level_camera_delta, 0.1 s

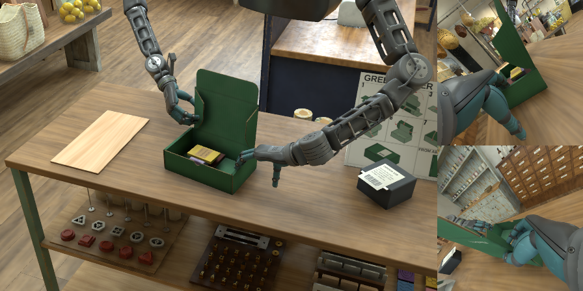R -60 796 1338, 88 40 -24, -36 23 -90, 22, tips 15 30 123, 21 67 125, 4 66 124, -12 64 122. L 124 869 1120, -30 95 14, 83 33 -45, 96, tips 15 12 123, 21 -104 124, 4 -106 125, -13 -107 122. Base. Camera 1776, 1 57 82, 100 -1 0

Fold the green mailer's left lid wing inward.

R506502501500500500498t500502500i500500500m500500500r500499500 L505513503499500495491t500501500i501513503m500507501r500500500 B500500500
